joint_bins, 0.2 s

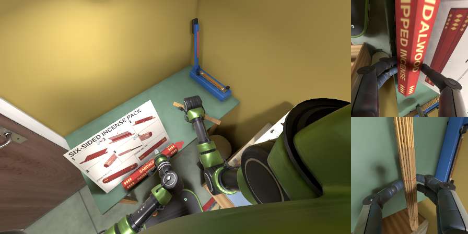R joints 4 3 102 -2 -102 43, 570 -326 876, 46 -50 -73, 49 -55 68, 22, tips 0 -20 144, 12 19 145, -12 19 146. L joints -68 -14 108 -66 -79 -87, 375 -41 856, 46 -7 -89, 86 29 42, 43, tips 0 30 145, 12 -30 146, -12 -30 146. Torso joints 668. Base. Head -20 57. Camera 131 -25 1661, 49 -19 -85, -34 -94 1

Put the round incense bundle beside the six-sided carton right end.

135 135 124 144 118 187 14 128 128 128 128 128 128 128 128 128 128 128 128 128 128 128 57 128 128 128 128 128 128 128 128 128 128 128 128 128 128 128
